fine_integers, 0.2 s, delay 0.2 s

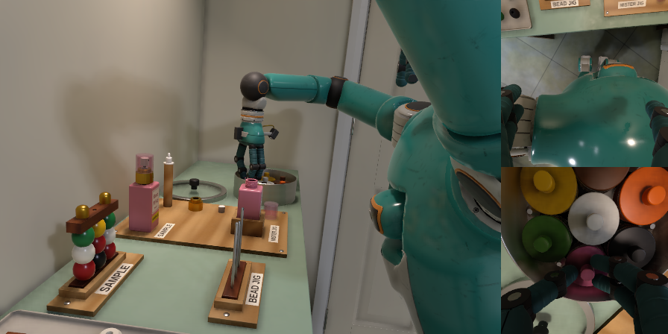R 474 -265 914, 0 1 -100, -74 68 0, 13, tips 0 -16 145, 12 14 146, -12 15 146. L 175 96 1183, -1 1 -100, 0 -100 -1, 126, tips 0 75 145, 12 -74 147, -12 -74 147. Base. Camera 263 627 1154, 22 -95 -22, -97 -24 8
47416,-26549,91421,-12583,28723,112,1318,0,-1554,14512,1151,1421,14628,-1151,1525,14606,17459,9557,118280,-31342,-20,128,12610,0,7515,14544,1151,-7404,14655,-1152,-7405,14655,0,0,0

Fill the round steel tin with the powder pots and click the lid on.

47411,-26545,92921,-12581,28722,111,3804,0,-3014,14513,1152,2932,14629,-1151,2864,14607,17427,9547,118286,-31342,-20,126,12610,0,7515,14544,1151,-7404,14655,-1152,-7405,14655,-1,1,0
